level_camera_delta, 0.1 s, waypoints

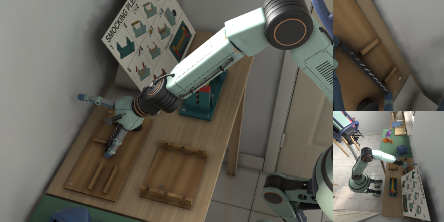R -213 1008 888, -70 68 22, -5 -36 93, 142, tips 0 -92 142, 97 56 127, -70 41 145. Base. Camera 1051, -3 73 68, 100 4 0

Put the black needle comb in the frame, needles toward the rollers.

R499501500501500500500t500499499i501500499m501499501 B501500500
